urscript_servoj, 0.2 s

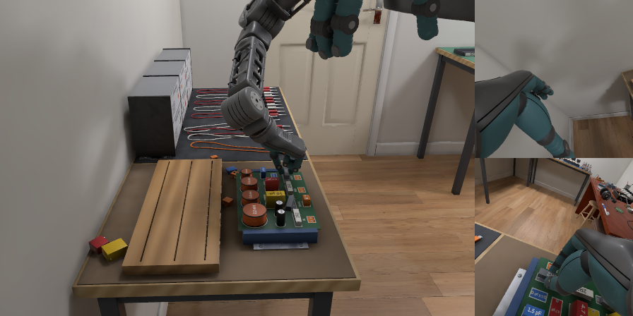R joints 30 48 -74 104 80 -89 -96, 232 -212 50, -12 -22 -97, -89 46 1, 1, tips 16 35 124, 16 57 125, 6 45 63, -10 43 56. L joints 49 60 -30 135 58 -100 53, 449 243 459, 0 0 -100, -100 0 0, 96, tips 15 12 123, 21 -106 124, 4 -106 125, -13 -107 122. Torso joints 482. Base. Camera 702 497 514, -38 -81 -45, -90 43 -1
servoj([0.5205, 0.8366, -1.2920, 1.8130, 1.4003, -1.5510, -1.6752]) # right
rq_move(253) # right
set_thumb([0.016, 0.035, 0.124]) # right
set_index([0.016, 0.057, 0.125]) # right
set_middle([0.006, 0.045, 0.063]) # right
set_ring([-0.010, 0.043, 0.056]) # right
servoj([0.8535, 1.0461, -0.5156, 2.3615, 1.0210, -1.7526, 0.9310]) # left
rq_move(0) # left
set_thumb([0.015, 0.012, 0.123]) # left
set_index([0.021, -0.106, 0.124]) # left
set_middle([0.004, -0.106, 0.125]) # left
set_ring([-0.013, -0.107, 0.122]) # left
set_torso([0.482])
set_base([0.000, 0.000, 0.0000])

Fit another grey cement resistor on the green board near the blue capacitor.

servoj([0.5192, 0.8332, -1.2933, 1.8069, 1.3977, -1.5486, -1.6773]) # right
rq_move(255) # right
set_thumb([0.017, 0.048, 0.120]) # right
set_index([0.018, 0.044, 0.120]) # right
set_middle([0.006, 0.045, 0.062]) # right
set_base([0.000, 0.000, 0.0002])
